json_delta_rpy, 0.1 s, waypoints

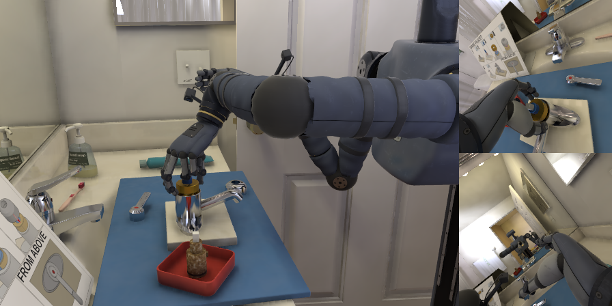R 495 -227 290, 62 78 -5, 75 -58 30, 96, tips 15 -12 123, 21 106 124, 4 106 125, -13 107 122, -28 104 102. L 564 26 113, 0 -1 -100, -74 -67 1, 58, tips 16 -10 124, 24 -83 126, 7 -83 125, -10 -40 66, -21 -39 59. Base. Camera 493 870 453, -2 -95 -31, -100 3 -1

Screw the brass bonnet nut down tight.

{"right": {"position": {"x": -1.0, "y": 0.6, "z": 0.0}, "rotation": {"roll": 0.1, "pitch": -0.2, "yaw": 0.5}}, "left": {"position": {"x": -0.8, "y": 0.9, "z": 1.0}, "rotation": {"roll": 1.1, "pitch": 0.4, "yaw": 25.7}, "grip": 0.61, "thumb": {"thumb_x": 0.3, "thumb_y": -0.2, "thumb_z": 0.0}, "index": {"index_x": 0.2, "index_y": 0.2, "index_z": 0.0}, "ring": {"ring_x": 0.0, "ring_y": 0.0, "ring_z": -0.8}, "little": {"little_x": -0.2, "little_y": -0.2, "little_z": 0.0}}, "base": {"forward": 0.6, "left": 0.0, "turn_left": 0.0}}
